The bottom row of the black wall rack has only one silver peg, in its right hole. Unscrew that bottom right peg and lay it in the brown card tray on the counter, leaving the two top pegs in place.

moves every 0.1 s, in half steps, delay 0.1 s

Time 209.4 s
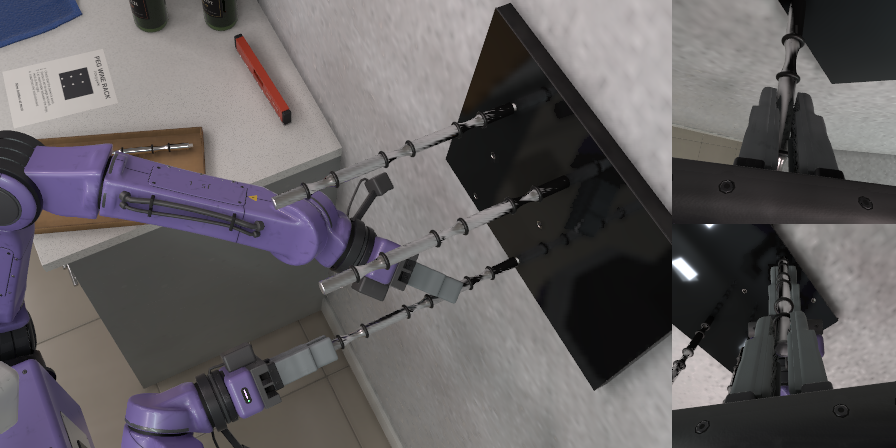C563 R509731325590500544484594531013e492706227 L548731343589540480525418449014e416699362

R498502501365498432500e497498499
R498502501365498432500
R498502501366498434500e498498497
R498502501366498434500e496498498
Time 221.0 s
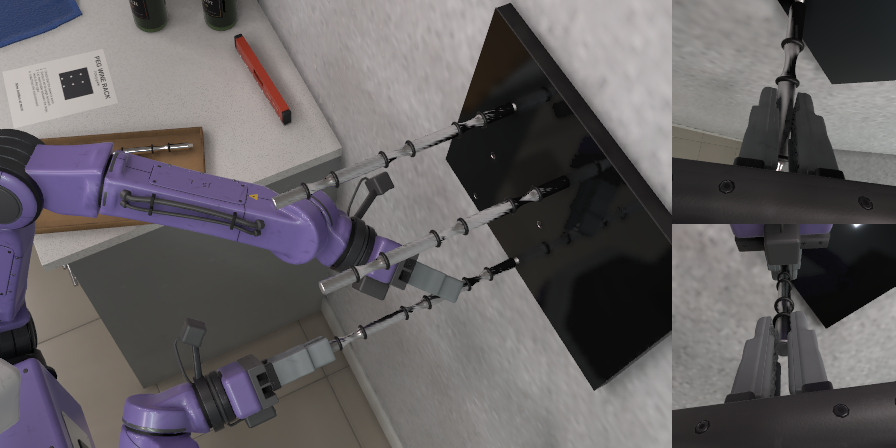C563 R508731324590500544511403478013e488703227 L548731344589540480525418449014e416699362

R491500496372498437500e497498495
R490500494408498456500e500500496
hold
hold
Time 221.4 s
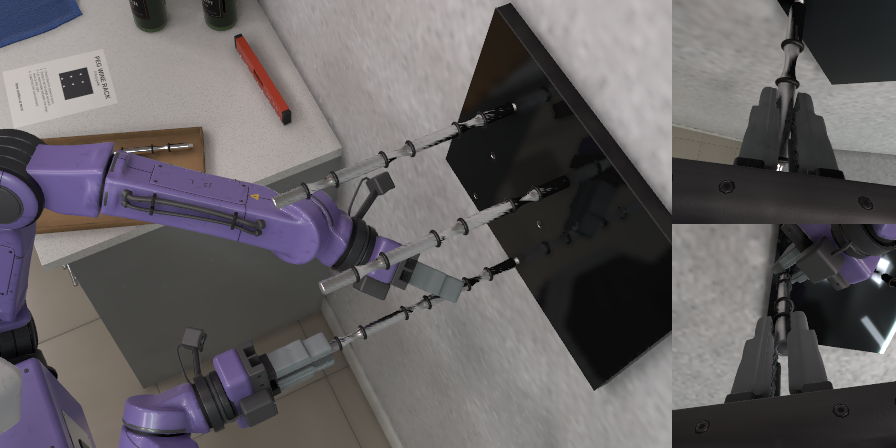C563 R508732324590500544483408534013e488703227 L548731344589540480525418449014e416699362

hold
hold
R495498496543498524513
R499498498589498546500e508506498
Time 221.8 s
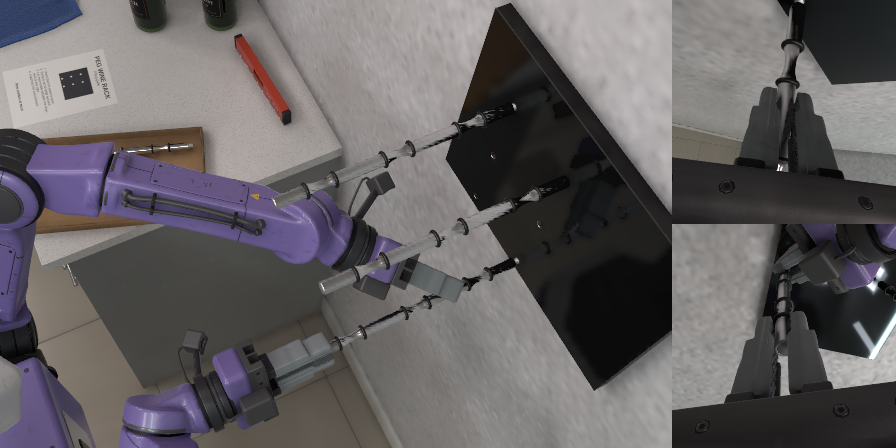C563 R508732324590500544482409537013e488703227 L548731344589540480525418449014e416699362

R500498500624500563500
R504500502633500567500e510508501
R501500502635500568500e508506502
R500500500635500568500
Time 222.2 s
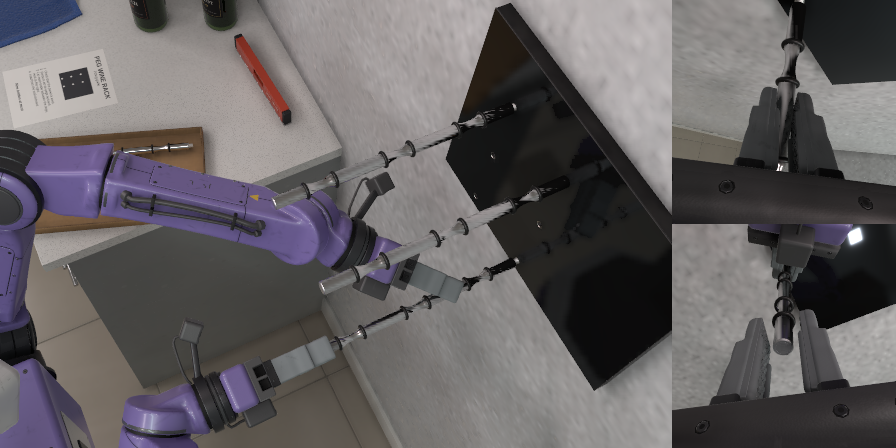C563 R508732324590500545516406469026e489703227 L548731344589540480525418449014e416699362

R497498499634500566500e507504500
R498500501633500567500
R498500501633500567500e508506502
R500500500635502568500
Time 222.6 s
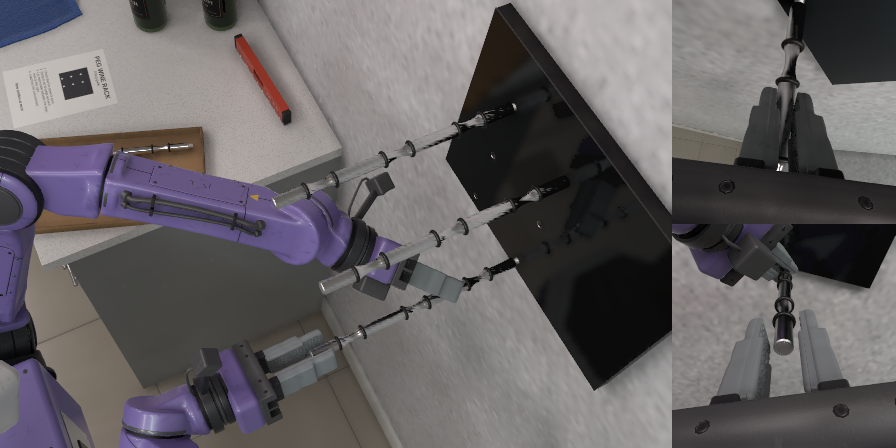C563 R508731324589501545544480413026e490704227 L548731344589540480526418449014e416699362

R500500500635502568500e506506503
R500500500634502566500
R500500500633500567500e510508501
R500498500634500566500
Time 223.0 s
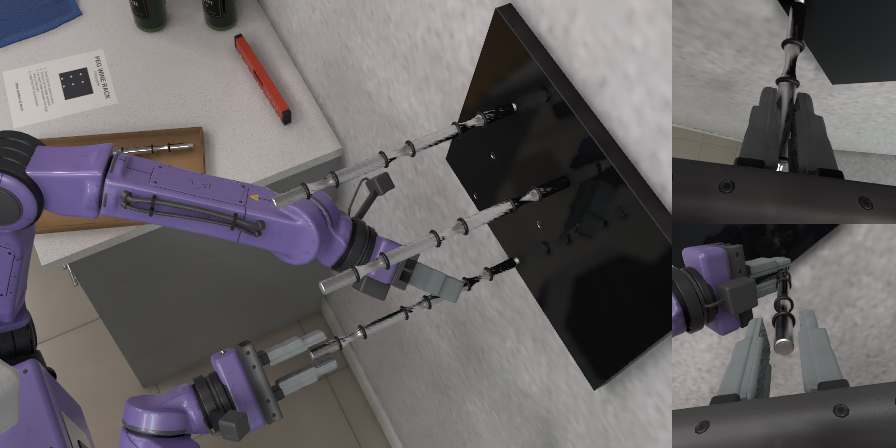C563 R508732324589500545534564431026e491705227 L548731344589540480526418449014e416699362

R500500500635500568500e507506500
R497500499635500568500e505504501
R497500499634500569500e508506502
R500498500633500567500
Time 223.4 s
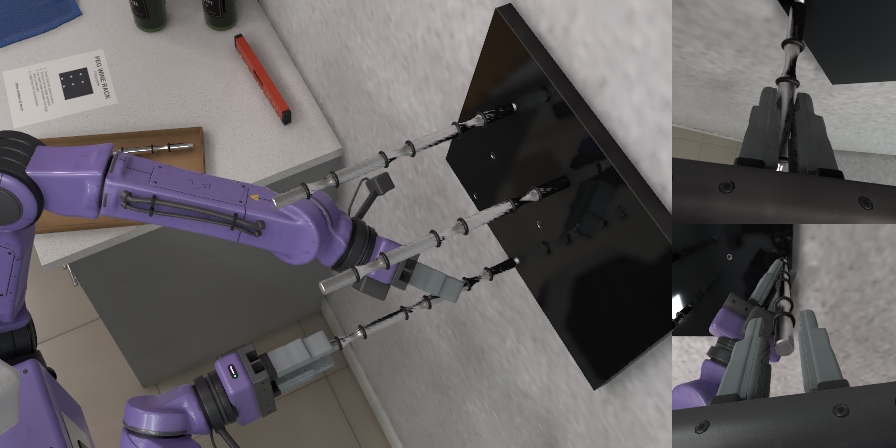C563 R508731324589500545504600493026e492705227 L548731344589540480526418449014e416699362

R500500500633502567500e505504501
R500500500634502566500
R498500501635502568500e508508502
R500500500628500563500
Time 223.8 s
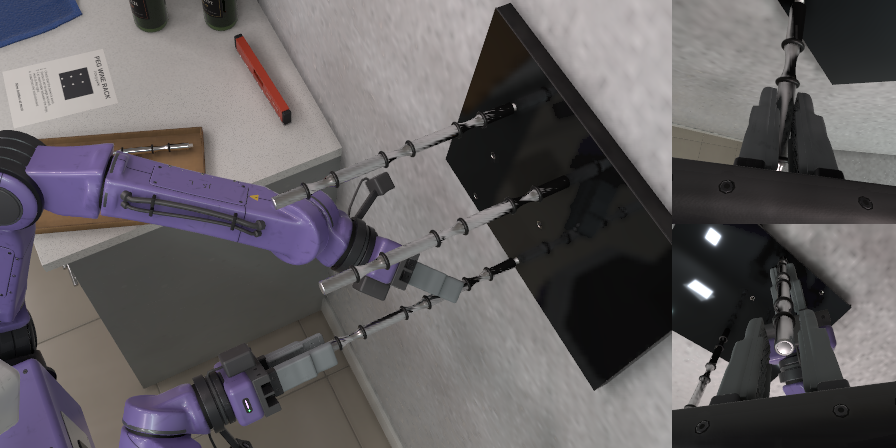C563 R508731324590500544465560571026e492706227 L548731344589540480526418449014e416699362

R500500500590500545500
R499500498539500519474
R497498499469500486500e502500499
R498500501414498459500
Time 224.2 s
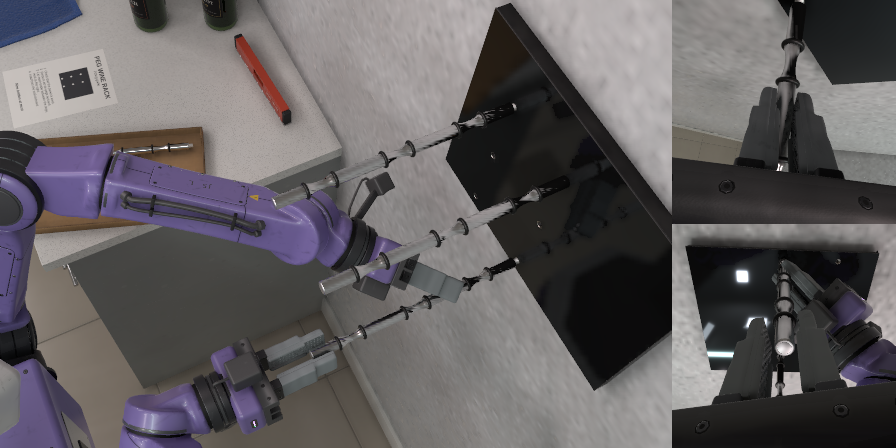C563 R508731324590500544457528586013e493706227 L548731344589540480526418449014e416699362

R498500501381498441500e500498500
R498500501368498435500e497496499
R498500501366498434500e499498498
R498500501365498432500
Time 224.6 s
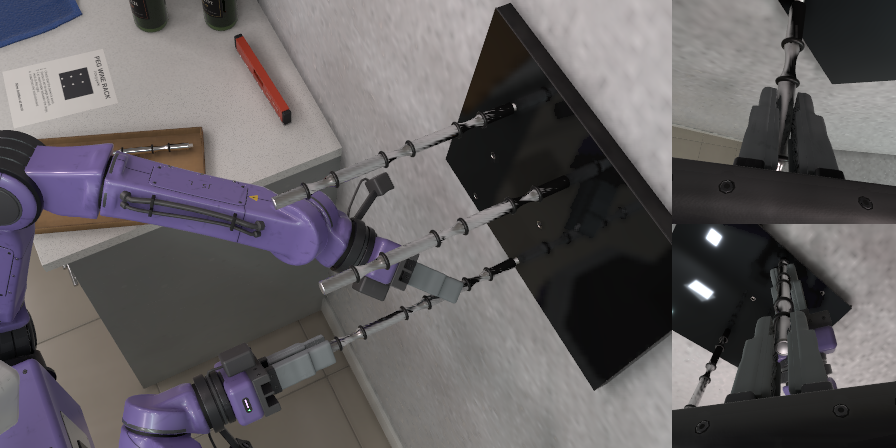C563 R508731324590500544480589540013e492705228 L548731344589540480525418449014e416699362

R498500501366498434500e497498495
R498500501366498434500
R498500501366498434500e500500496
R497500499364498435500e500500496
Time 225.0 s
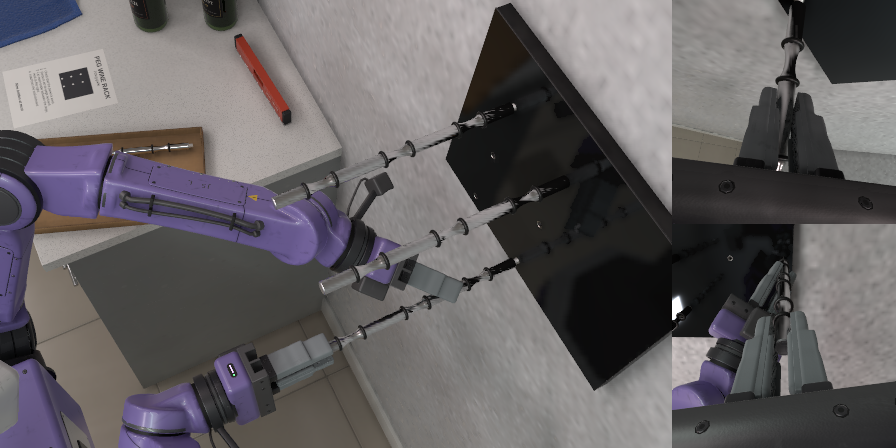C563 R508731324590500544514595472013e491705228 L548731343589540480525418449014e416699362

R498500501364498435500
R498500501364498435500e500498496
R497500499364498435500
R497500499364498435500e500500496
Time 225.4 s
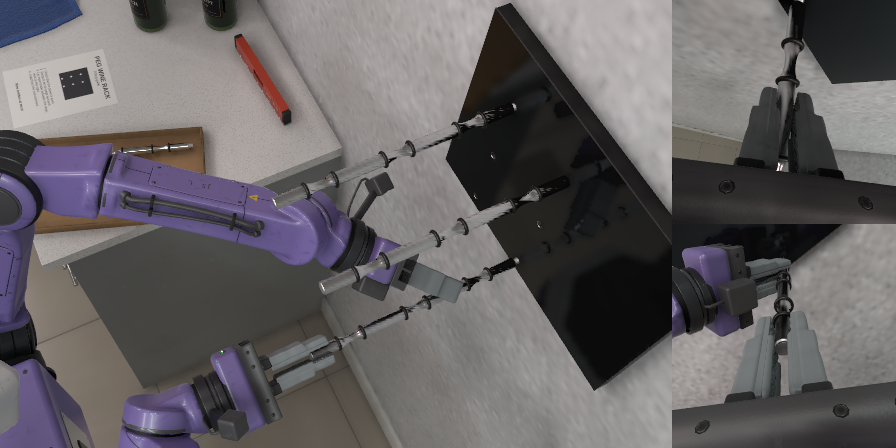C563 R508731324590500544541535416013e490704227 L548731344589540480525418449014e416699362

R497500499366498434500
R497500499366498434500e498500497
R495500499365498432500e496498498
R495500499365498432500e499498498
